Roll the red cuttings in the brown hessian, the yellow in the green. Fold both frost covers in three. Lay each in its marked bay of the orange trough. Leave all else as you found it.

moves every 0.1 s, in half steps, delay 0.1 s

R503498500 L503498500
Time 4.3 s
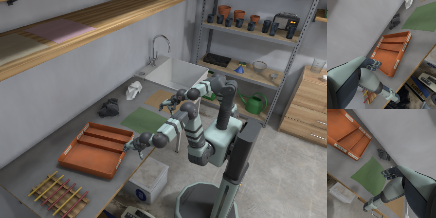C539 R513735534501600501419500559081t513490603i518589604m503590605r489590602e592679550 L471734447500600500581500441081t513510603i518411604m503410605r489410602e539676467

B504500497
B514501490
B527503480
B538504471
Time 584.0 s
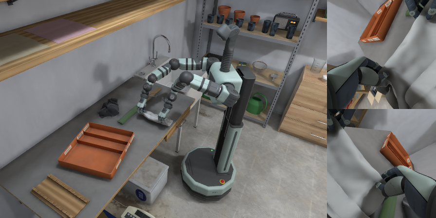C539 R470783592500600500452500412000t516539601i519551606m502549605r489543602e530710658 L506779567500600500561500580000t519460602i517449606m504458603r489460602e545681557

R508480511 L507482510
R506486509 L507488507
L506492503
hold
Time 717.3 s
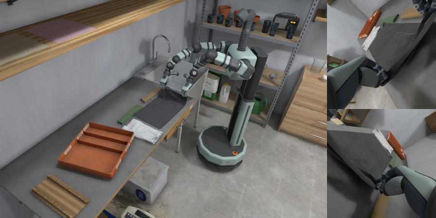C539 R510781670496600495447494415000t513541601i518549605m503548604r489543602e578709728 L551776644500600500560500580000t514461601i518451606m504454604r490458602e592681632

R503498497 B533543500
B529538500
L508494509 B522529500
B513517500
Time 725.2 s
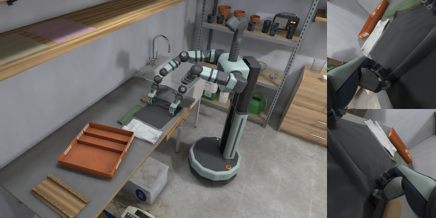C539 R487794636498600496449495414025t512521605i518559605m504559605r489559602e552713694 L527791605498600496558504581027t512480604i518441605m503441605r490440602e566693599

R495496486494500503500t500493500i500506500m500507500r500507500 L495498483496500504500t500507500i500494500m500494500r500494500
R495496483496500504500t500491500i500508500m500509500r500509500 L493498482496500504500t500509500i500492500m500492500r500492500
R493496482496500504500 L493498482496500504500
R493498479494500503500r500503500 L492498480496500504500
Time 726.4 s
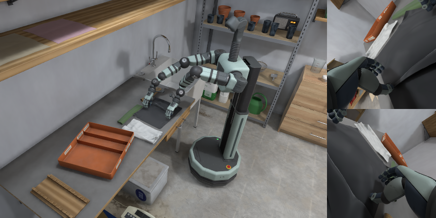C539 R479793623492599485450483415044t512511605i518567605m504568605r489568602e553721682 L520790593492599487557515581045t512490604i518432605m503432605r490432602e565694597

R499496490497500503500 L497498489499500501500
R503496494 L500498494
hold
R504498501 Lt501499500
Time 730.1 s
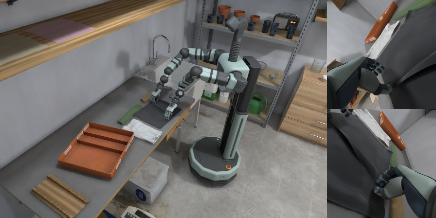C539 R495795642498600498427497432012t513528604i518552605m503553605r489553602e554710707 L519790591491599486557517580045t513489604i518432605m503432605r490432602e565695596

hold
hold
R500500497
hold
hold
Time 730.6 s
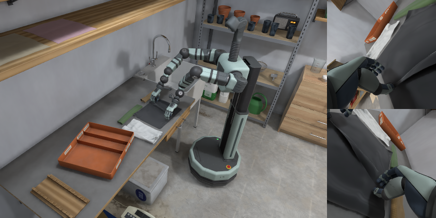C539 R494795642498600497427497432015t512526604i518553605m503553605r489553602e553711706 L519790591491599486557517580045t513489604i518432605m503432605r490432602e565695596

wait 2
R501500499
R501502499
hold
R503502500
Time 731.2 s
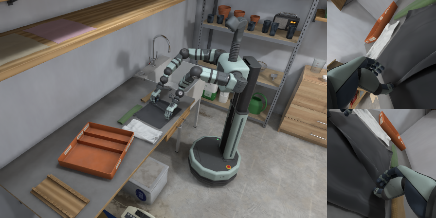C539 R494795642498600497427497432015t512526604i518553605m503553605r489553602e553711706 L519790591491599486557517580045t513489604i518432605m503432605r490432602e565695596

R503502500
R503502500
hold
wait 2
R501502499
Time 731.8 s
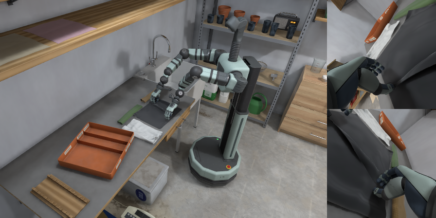C539 R494796642498600497427497432015t512525604i518553605m503553605r489553602e553711706 L519790591491599486557517580045t513489604i518432605m503432605r490432602e565695596

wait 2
R503502500t500500501i500501501
hold
Rm500501501
hold
Ri500502500
Rt500498500i500504500m500503500r500502500
R500502497t500497500i500505500m500504500
R499502496i500503500m500503500
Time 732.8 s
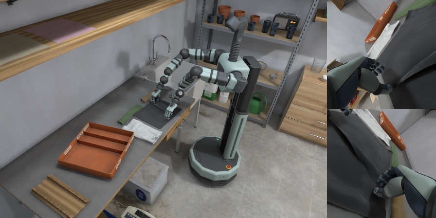C539 R494796642498600497427497432015t512526605i518553605m503553605r489554602e553711706 L519790591491599486557517580044t513489604i518432605m503432605r490432602e565695597

R499502496t501494500i500505500m500505501r500504500
R499502496t501496500r500502500
R499502496t501493499i500507499m500507500r500505500
R500502494t500496500i500504500m500505500r500502500
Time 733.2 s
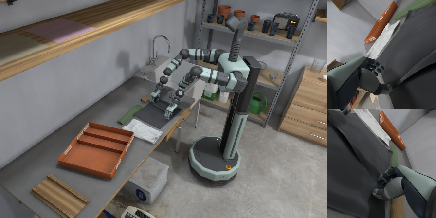C539 R493796641498600498427497432023t513521605i518558605m503557605r489557602e553711705 L519790591491599486557517580044t513489604i518432605m503432605r490432602e565695597

R499502493t500493500i500505500m500508500r500505500
R499502493t500494500i500501500r500503500
R499502496t500492499i500504500m500508500r500505500
R499502496i500502500
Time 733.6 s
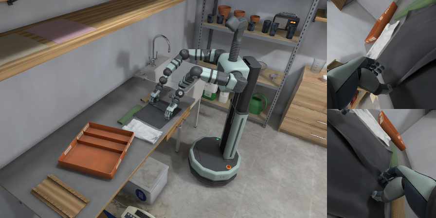C539 R492796640498600498427497432035t512516604i518563605m503564605r489562602e553712703 L519790591491599486557517580044t513489604i518432605m503432605r490432602e565695597

R499502496t500492500i500504501m500508500r500505500
R499502496t500493500i500504500r500504500
Rt501492500i500506500m499507500r500505500
R501502496i500506500
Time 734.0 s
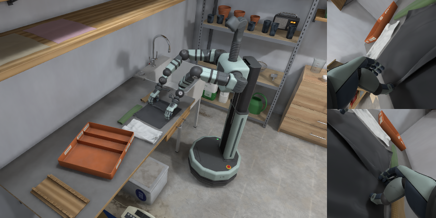C539 R491796640498600497427497432046t513510604i518566606m503570605r489567602e553712702 L519790591491599486557517580044t513489604i518432605m503432605r490432602e565695596

R500502494t500492500i500507500m500506500r500504500
R500504494t500492500m500505500r500504500
R500504494t500492500m500506500r500505500
R500502497t501491500i500503500m500506500r500505500
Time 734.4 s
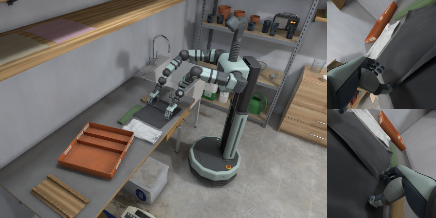C539 R491796639498600497427497432058t512504604i518574605m503576605r489571602e552712701 L519790591491599486557517580044t513489604i518432605m503432605r490432602e565695596

R500504497m500505500r500504500
hold
Rt500498500i500499500
Rt500508501i500496500m500497501r500496500
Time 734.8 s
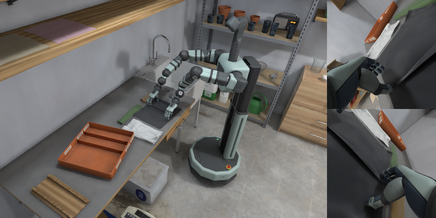C539 R490796638498600498427497432068t513498604i518576605m503582605r489577602e552712700 L519790591491599486557517580044t513489604i518432605m503432605r490432602e565695596

Rt500517501i500492500m500494501
Rt501525499i500489500m501492500
R501504499t501521500i500492500r500498500
R500504497t501513499m500495500r500496500
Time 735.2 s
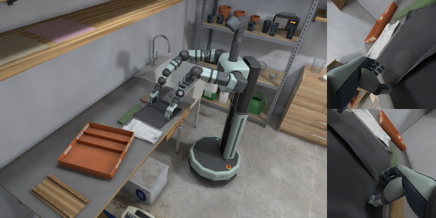C539 R490796638499600498427498432054t512506605i518569605m503577605r489573602e552712700 L519790591491599486557517580044t513489604i518432605m503432605r490432602e565695597

Rt500507499i500496499m500493500r500493500
Rt500504499r500491500 L500500497
Ri500497500m500495500r500492500
Rt500502500m500497500r500494500
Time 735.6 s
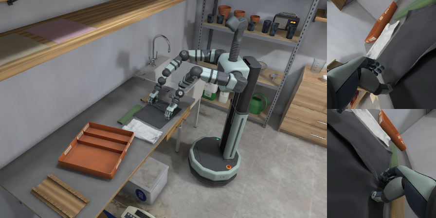C539 R490796638499600498427498432038t513516604i518563605m503570605r489567603e552712699 L519790591491599486557517580044t513489604i518432605m503432605r490432602e565695597

Rt500501500m500498500
Rm500498500r500497500
hold
Rt501500500i500501500m500500501r501500500
R503500497500498503500t500499500i500502500m500501500r500503500
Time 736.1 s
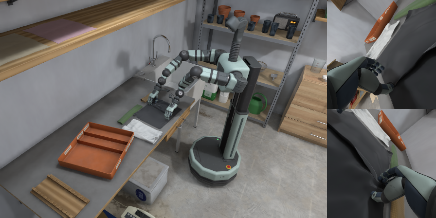C539 R490796638498600498427497432036t512515604i518562605m503566605r489560603e552712700 L519790591491599486557517580044t513489604i518432605m503432605r490432602e565695596

R501498496497498506500t500496500i500506500r500507500
R500494494496498507500t500497500m500502500r500507500
R497492491493496507500t500496500
R494492491490496510500t500498500
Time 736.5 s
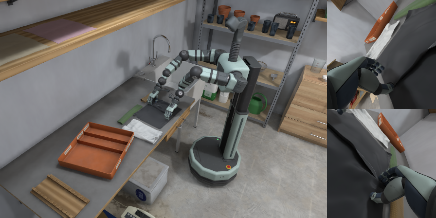C539 R489795637495600496428493431042t512512604i518567605m503568605r490567603e552713701 L518790591491599486557517580044t513489604i518432605m503432605r490432602e565695596

R493494490490496513500t500496500i500503500m500502500r500503500
R492494486490496513500t500496500i500504500m500504500r500504500
R489496483490496510500
R488496481491496508500m500502500
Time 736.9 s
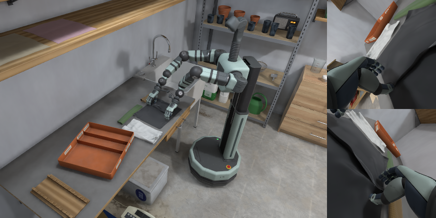C539 R487794634487598488431482430049t512508604i518570605m503570605r490570603e553715702 L518790591491599486557517580044t513489604i518432605m503432605r490432602e565695596

R489498480494496506500
R488498481496498504500
R489498483497498503500
R492500486497498503500
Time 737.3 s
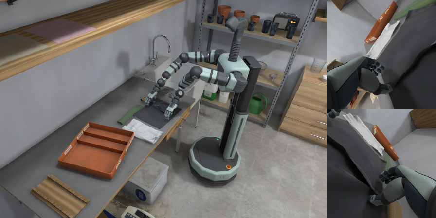C539 R484794630484597483433477429053t512506604i518571605m503572605r490572603e553717700 L519790591491599486557517580044t513489604i518432605m503432605r490432602e565695596

R496500490
Rt501502501
hold
hold
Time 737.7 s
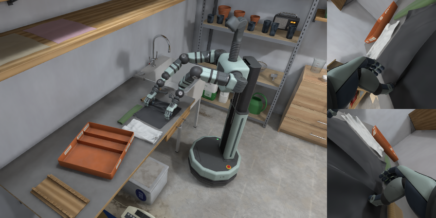C539 R482794629483597482434476429053t512505604i518571605m503572605r490572603e553718697 L519790591491599486557517580044t513489604i518432605m503432605r490432602e565695596

Rt501503500
R503496500 L501494499
R503490500 L501486496
R503480500 L500478494
R503470497i500499500r500499500 L501472496
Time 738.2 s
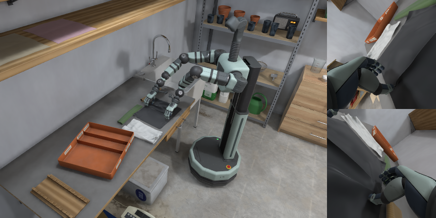C539 R482793629483597482434476429051t513508605i518571605m503572605r490572603e552718697 L518788590491599486557517580044t513489604i518432605m503432605r490432602e565693596

R500458494503496497500m500499500 L501462496503500500500
R499452490509490494500t500501500i500498500m500498500 L500456494506500497500
R493452484513486490500t500503500i500498500m500499500r500496500 L500454494509502494500
R490454479516484488500t500509499i500495500m500497499r500494500 L500458494511502492500
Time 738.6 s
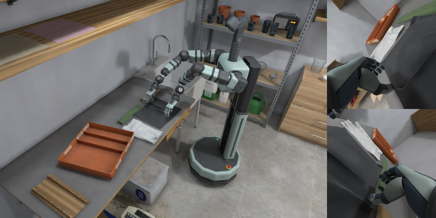C539 R481783627488598487438482424048t513509605i518569605m503570605r490570603e551710694 L518779590493599490558512580044t513489604i518432605m503432605r490432602e567684591

R493462482514486489500t500501500i500499500m500499500r500498500 L500468494510502493500
R497472486510490493500t500507500i500495500m500496500 L500478497507502496500
R500484494504494496500t500497500i500501500m500499500 L503486500
L504494501501500499500
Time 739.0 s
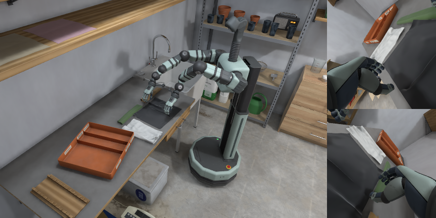C539 R480777624495600493443492418040t513514605i518566605m503568605r490568603e551706685 L518774589496600496560506580044t513489604i518432605m503432605r490432602e568679587

hold
hold
hold
hold
R506500500 L501500499
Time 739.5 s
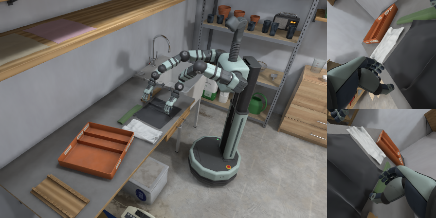C539 R480777624495600493444492418044t513511604i518568605m503568605r490568603e551706684 L518774589497600496559505580044t513489604i518432605m503432605r490432602e568679587

hold
hold
R504498501
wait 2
B502503500
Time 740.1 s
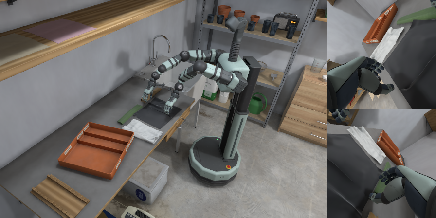C539 R480777624495600493444492418045t513511604i518568605m503568605r490568603e551706685 L518774589497600496559505580044t513489604i518432605m503432605r490432602e568679587

B509512501
B518524501
B526536502
B531543502
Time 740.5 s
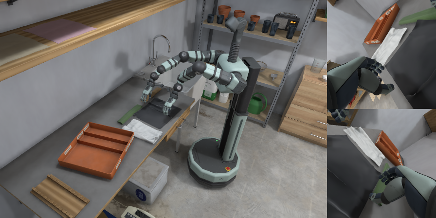C539 R476777618495600493444491418045t513511604i518568605m503568605r490568603e548706679 L514773583496600495559506580044t513489604i518432605m503432605r490432602e565679581

B533545503
B531542503
B526536502
B519526501
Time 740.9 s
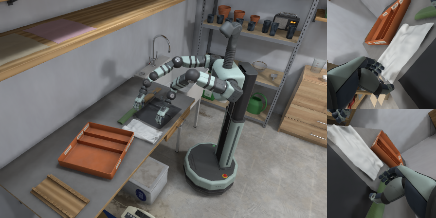C539 R464778594496600494445493417045t513511604i518568605m503568605r490568603e536706658 L502774559497600496559505581044t513489604i518432605m503432605r490432602e554679560

B510513500
hold
hold
L504496504
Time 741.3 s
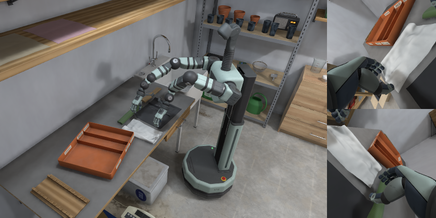C539 R461777589495600493445492417045t513511604i518568605m503568605r490568603e532706651 L499774554497600496559505581044t513489604i518432605m503432605r490432602e550679553

hold
hold
hold
hold
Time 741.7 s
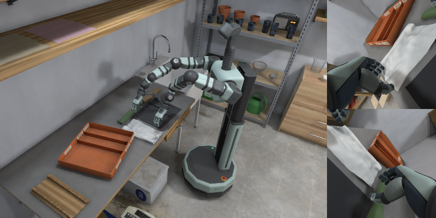C539 R461778589496600493445492417045t513511604i518568605m503568605r490568603e532706651 L499774555497600496559505581044t513489604i518432605m503432605r490432602e550679553

hold
R506498503 L504498504
R506504506 L504504510
R507510510501498499500t500501500 L503512520501502499500t500499500i500501500
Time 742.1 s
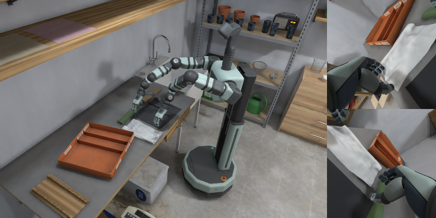C539 R461778590495600493445492417045t513511604i518568605m503568605r490568603e532706651 L500774556497600496559505581044t513489604i518432605m503432605r490432602e550679553

R508516517503496497500i500499500m500499500 L504518533m500501500
R507520521504496499500r500499500 L505522540501502499500r500501500
R510522524504496499500t500504500i500498500 L506526544501504499500t500496500i500502500
R511526523503496497500t500501500i500499500m500499500 L506528544t499499500i500501500m500501500
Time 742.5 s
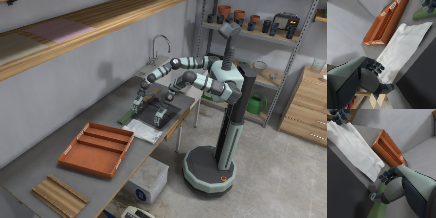C539 R462782594497600496447495415043t513512604i518567605m503567605r490567603e532708652 L500779564498600497560504580042t513488604i518433605m503433605r490432602e549684559

R508532517503496497500t500503500i500498500 L507534535503502500500r500501500
R505534511t500499500i500499500 L505536526
R504530504 L503532511
R504526501 L503526503
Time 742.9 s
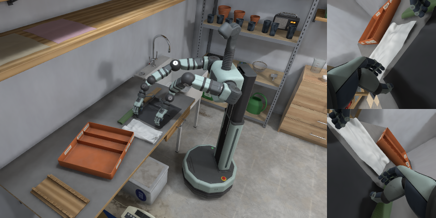C539 R463789597499600497449497414040t513513604i518566605m503566605r490567603e532711652 L500786570498600498561503579041t512487604i518434605m503434605r490433602e548689563

R504522499i500501500 L504524499
R506522500 L504522499e493530493
R506518500 L503518500e493528487
R503512500 L501512499e496520493
